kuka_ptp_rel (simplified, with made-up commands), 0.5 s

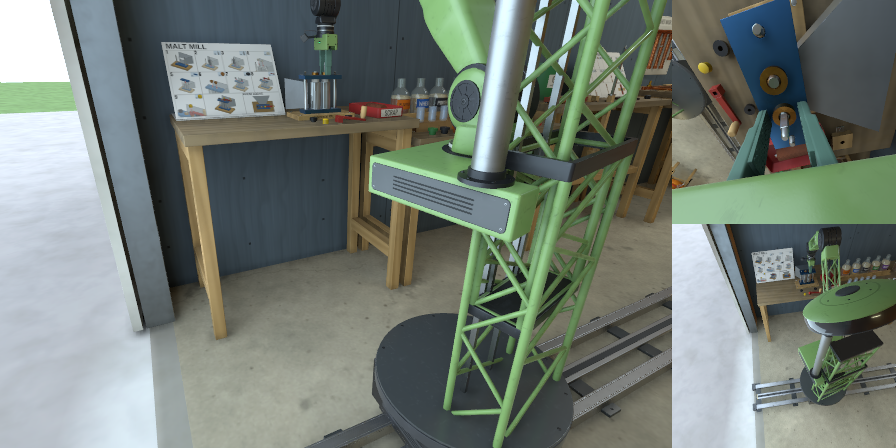R joints 14 37 93 0 49 -91, 872 -205 957, 0 0 -100, 97 -23 0, 35. Torso joints 560. Base. Camera -367 773 1018, 70 -59 -40, -64 -77 1

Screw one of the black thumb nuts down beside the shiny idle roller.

PTP_REL {A1 -0.04, A2 -1.86, A3 -2.09, A4 0.01, A5 3.94, A6 0.03}
GRIP(35.6)
